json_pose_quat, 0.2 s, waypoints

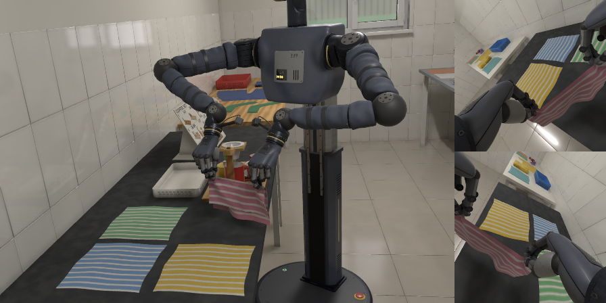R 468 -106 178, -1 8 -100, 99 14 1, 0, tips 19 47 121, 24 57 125, 8 53 124, -10 43 56, -22 42 51. L 463 84 179, 1 -10 -100, -100 8 -2, 0, tips 13 -42 125, 24 -51 126, 6 -52 126, -10 -42 56, -22 -42 51. Base. Camera 1483 842 706, -72 -62 -31, -63 77 -8
{"right": {"position": [0.468, -0.106, 0.178], "rotation": [0.030, -0.656, -0.753, -0.030], "gripper": 0.000, "thumb": [0.019, 0.047, 0.121], "index": [0.024, 0.057, 0.125], "middle": [0.008, 0.053, 0.124], "ring": [-0.010, 0.043, 0.056], "little": [-0.022, 0.042, 0.051]}, "left": {"position": [0.463, 0.084, 0.179], "rotation": [0.029, 0.678, -0.733, 0.038], "gripper": 0.000, "thumb": [0.013, -0.042, 0.125], "index": [0.024, -0.051, 0.126], "middle": [0.006, -0.052, 0.126], "ring": [-0.010, -0.042, 0.056], "little": [-0.022, -0.042, 0.051]}, "base": [0.000, 0.000, 0.000]}

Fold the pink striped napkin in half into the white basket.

{"right": {"position": [0.470, -0.106, 0.184], "rotation": [0.030, -0.655, -0.754, -0.030], "thumb": [0.019, 0.069, 0.110], "index": [0.021, 0.041, 0.119], "middle": [0.005, 0.042, 0.118], "ring": [-0.010, 0.044, 0.056], "little": [-0.021, 0.041, 0.052]}, "left": {"position": [0.465, 0.084, 0.186], "rotation": [0.029, 0.679, -0.732, 0.037], "thumb": [0.019, -0.078, 0.108], "index": [0.019, -0.033, 0.118], "middle": [0.005, -0.035, 0.115], "ring": [-0.011, -0.043, 0.056], "little": [-0.021, -0.041, 0.052]}}
